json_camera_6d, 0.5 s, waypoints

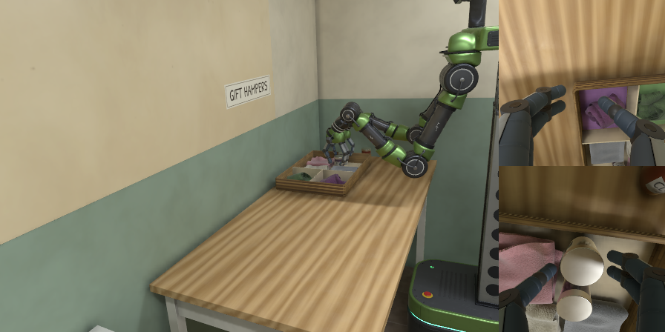R 544 -76 2298, 8 95 29, 96 1 -29, 68, tips 0 -43 145, 12 42 147, -12 41 146. L 391 -22 1780, 8 95 29, -76 -12 63, 43, tips 0 31 145, 12 -29 147, -12 -29 147. Base. Camera 1500, -8 -95 -29
{"right": {"position": [0.544, -0.076, 2.298], "rotation": [0.276, -0.305, 0.911, 0.958, 0.008, -0.288], "gripper": 0.068, "thumb": [0.000, -0.043, 0.145], "index": [0.012, 0.042, 0.147], "middle": [-0.012, 0.041, 0.146]}, "left": {"position": [0.391, -0.022, 1.780], "rotation": [-0.641, 0.271, -0.718, -0.763, -0.125, 0.634], "gripper": 0.043, "thumb": [0.000, 0.031, 0.145], "index": [0.012, -0.029, 0.147], "middle": [-0.012, -0.029, 0.147]}, "base": [0.000, 0.000, 0.000]}

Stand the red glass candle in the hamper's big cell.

{"right": {"position": [0.542, -0.103, 2.289], "rotation": [0.277, -0.305, 0.911, 0.958, 0.008, -0.288], "gripper": 0.068, "thumb": [0.000, -0.044, 0.145], "index": [0.012, 0.042, 0.147], "middle": [-0.012, 0.041, 0.146]}, "left": {"position": [0.391, -0.023, 1.780], "rotation": [-0.641, 0.272, -0.718, -0.763, -0.125, 0.634], "gripper": 0.042, "thumb": [0.000, 0.031, 0.145], "index": [0.012, -0.029, 0.147], "middle": [-0.012, -0.029, 0.147]}, "base": [0.000, 0.000, 0.000]}
